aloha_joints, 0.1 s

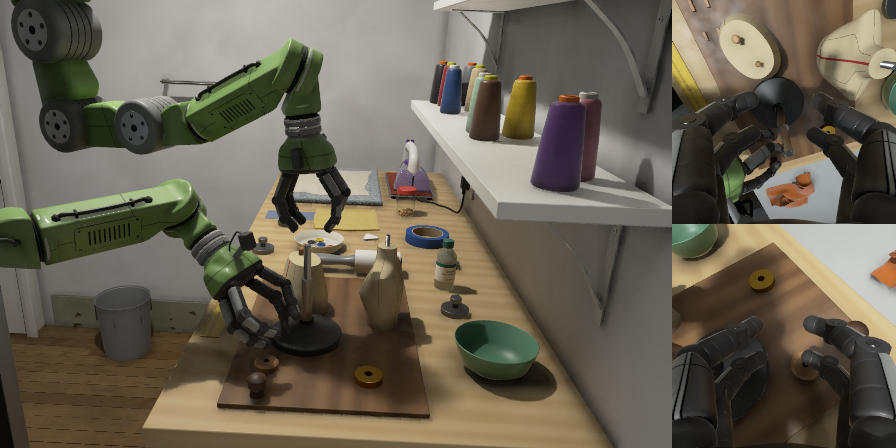R joints -32 -53 77 68 106 88 -35, 476 -167 979, 64 -45 -62, -64 -76 -10, 35, tips 18 -26 146, 18 25 147, -18 25 147, -18 -25 147. L joints -28 8 74 36 53 -144 -121, 540 -33 1106, 14 -1 -99, 90 -42 13, 46, tips 19 31 146, 18 -31 147, -18 -31 146, -18 31 147. Torso joints 812. Base. Camera 460 -918 1410, 13 94 -33, 99 -12 4
[-0.492, 0.141, 1.292, 0.628, 0.934, -2.507, -2.112, 0.37, 0.019, 0.031, 0.146, 0.018, -0.031, 0.147, -0.018, -0.031, 0.146, -0.018, 0.031, 0.147, -0.551, -0.922, 1.346, 1.194, 1.848, 1.531, -0.616, 0.28, 0.018, -0.026, 0.146, 0.018, 0.025, 0.147, -0.018, 0.025, 0.147, -0.018, -0.025, 0.147, 0.812, 0.000, 0.000, 0.000]

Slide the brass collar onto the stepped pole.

[-0.444, 0.069, 1.331, 0.645, 0.900, -2.479, -2.002, 0.44, 0.019, 0.036, 0.146, 0.018, -0.037, 0.147, -0.018, -0.037, 0.146, -0.018, 0.037, 0.147, -0.326, -0.710, 1.421, 1.012, 2.047, 1.701, -0.811, 0.29, 0.018, -0.026, 0.146, 0.018, 0.026, 0.147, -0.018, 0.026, 0.147, -0.018, -0.026, 0.147, 0.812, 0.000, 0.000, 0.000]
